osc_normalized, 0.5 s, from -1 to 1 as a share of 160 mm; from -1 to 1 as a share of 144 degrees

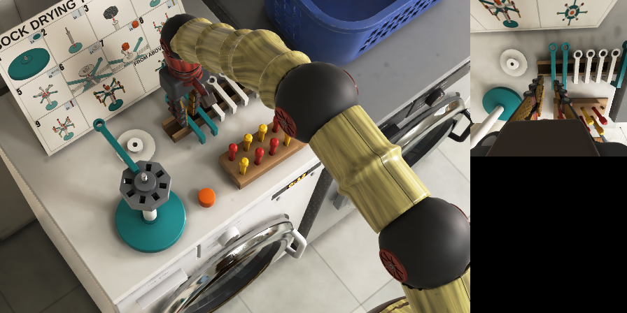R 732 -205 110, -1 1 -100, -23 -97 0, 22. Base. Camera 253 343 1496, 22 -35 -91, -78 -62 5

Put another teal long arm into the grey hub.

[-0.001, -0.085, -0.189, 0.000, 0.000, 0.000, 0.67, 0.000, 0.000, 0.000]
